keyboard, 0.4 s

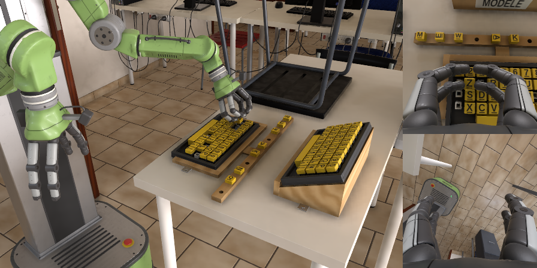R -297 443 621, 2 100 1, -11 1 -99, 126, tips 18 -74 147, 18 74 147, -18 74 147, -18 -74 147. L 116 593 1095, 48 82 -31, -54 0 -84, 4, tips 18 12 129, 18 -8 128, -18 -16 131, -18 16 131. Base. Camera 653, -2 51 86, 100 4 0

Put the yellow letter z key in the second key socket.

L> a1 f8 s1 x4 thumb 0 -17 -11 index 0 24 -17 middle 0 25 -20 ring 0 -25 -20
